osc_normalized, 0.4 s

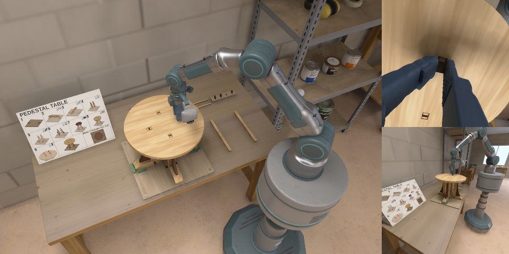R 497 370 1066, -5 -1 -100, -100 3 5, 14. Base. Camera -401 778 2247, 55 -29 -79, -44 -90 2

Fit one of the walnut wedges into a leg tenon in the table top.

[0.004, -0.002, -0.054, 0.016, -0.007, -0.014, 0.77, 0.000, 0.000, 0.000]
